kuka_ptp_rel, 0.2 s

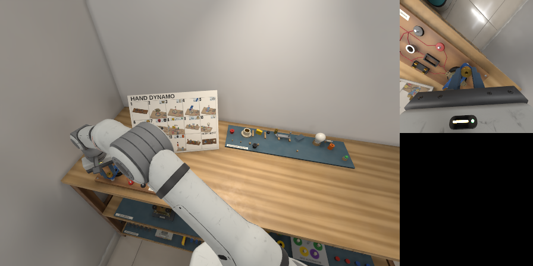R joints -68 57 65 0 58 -157, 324 639 68, 0 0 -100, -70 71 0, 25. Torso joints 556. Base. Camera 3 169 730, 69 16 -71, 23 -97 0

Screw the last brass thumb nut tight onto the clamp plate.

PTP_REL {A1 -0.02, A2 0.02, A3 -0.04, A4 -0.07, A5 0.06, A6 17.92}
GRIP(0.3)
